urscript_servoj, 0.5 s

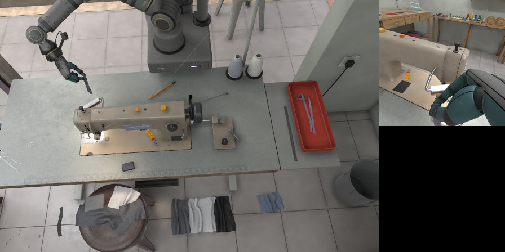R joints 107 53 55 76 4 81 -50, 284 -343 963, -9 60 -79, 100 3 -8, 0, tips 13 31 104, 14 45 105, 5 37 57. Torso joints 519. Base. Camera 989 66 1942, -43 0 -91, 5 100 -2
servoj([1.8730, 0.9300, 0.9654, 1.3225, 0.0649, 1.4180, -0.8654])
rq_move(255)
set_thumb([0.013, 0.031, 0.104])
set_index([0.014, 0.045, 0.105])
set_middle([0.005, 0.037, 0.057])
set_torso([0.519])
set_base([0.000, 0.000, 0.0000])

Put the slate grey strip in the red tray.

servoj([1.8433, 0.7056, 1.0908, 1.4445, 0.1522, 1.4876, -0.7174])
set_thumb([0.013, 0.034, 0.103])
set_index([0.014, 0.042, 0.104])
set_middle([0.005, 0.037, 0.056])
set_torso([0.518])
